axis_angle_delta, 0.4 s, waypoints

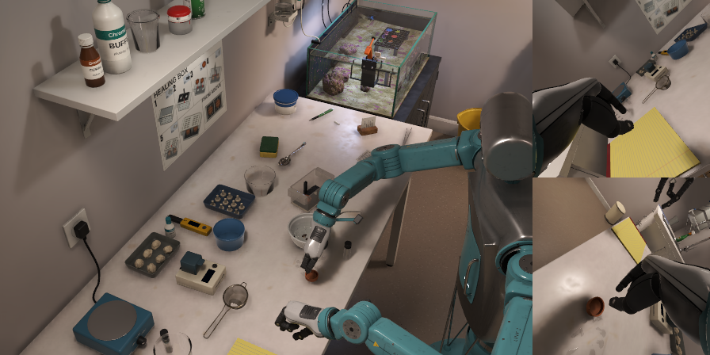R 572 13 76, 16 -6 -98, 33 95 0, 6, tips 15 31 125, 16 62 125, 6 44 74. L 600 324 196, 30 -11 -95, -89 33 -32, 9, tips 15 -30 124, 15 -64 125, 7 -44 74. Base. Camera 530 1102 1288, 12 -77 -63, -99 -14 -2

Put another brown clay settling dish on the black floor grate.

right position: 0.1 -0.1 -5.2; rotation: 0.77 -0.15 -0.63 0.2; gripper: 0.6; thumb: 0.0 0.1 0.0; index: 0.0 0.1 0.0; middle: 0.0 0.0 0.0
left position: 0.0 0.0 0.0; gripper: 0.9; thumb: 0.0 0.0 0.0; index: 0.0 0.0 0.0; middle: 0.0 0.0 0.0
base: 0.0 0.0 0.0
